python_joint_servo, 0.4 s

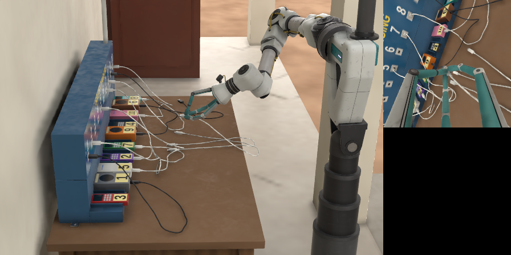R joints 70 81 -116 139 -8 -71 -71, 507 -361 123, 76 -23 -60, -58 18 -80, 6, tips 0 -5 194, 12 1 197, -12 1 197. Torso joints 382. Base. Camera 664 1859 1052, -7 -91 -40, -100 8 0
arm.servo_j([1.221, 1.410, -2.021, 2.419, -0.138, -1.246, -1.243])
arm.gripper.move(0.006)
arm.move_thumb(0.000, -0.005, 0.194)
arm.move_index(0.012, 0.001, 0.197)
arm.move_middle(-0.012, 0.001, 0.197)
torso.move(0.382)
base.move(0.000, 0.000, 0.000)

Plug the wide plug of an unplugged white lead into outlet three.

arm.servo_j([1.363, 1.161, -1.989, 2.406, 0.066, -1.385, -1.301])
arm.gripper.move(0.000)
arm.move_thumb(0.000, -0.004, 0.194)
arm.move_index(-0.005, -0.002, 0.191)
arm.move_middle(0.005, -0.002, 0.191)
